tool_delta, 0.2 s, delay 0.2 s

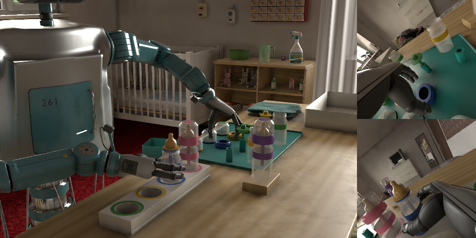R -28 415 1081, 75 26 61, 63 0 -77, 72, tips 15 3 124, 22 90 126, 5 90 125. L 154 440 1447, 0 100 0, -100 0 1, 72, tips 15 -4 125, 21 -90 125, 4 -90 126. Base. Camera 1291, 0 25 97, 100 1 0

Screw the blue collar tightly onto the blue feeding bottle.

R500500500500500500494t500506500i500497499m499495500 L500500506500500500499t500500500i500501500m500500500
